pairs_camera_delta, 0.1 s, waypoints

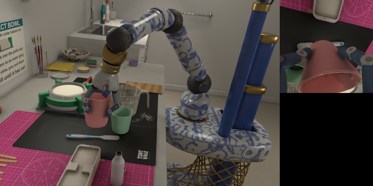R -144 51 809, -33 83 45, -87 -45 20, 63, tips 0 -41 145, 32 16 146, -37 19 146. Base. Camera 549, 10 -91 -41

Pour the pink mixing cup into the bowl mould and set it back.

position x=+26 y=+50 z=+0 rotation rx=+1.9 ry=-7.7 rz=-2.2 grip=-14 thumb thumb_x=+0 thumb_y=+17 thumb_z=-5 index index_x=-14 index_y=-8 index_z=-4 middle middle_x=+19 middle_y=-15 middle_z=-6 | base forward=+0 left=+0 turn_left=+0.0
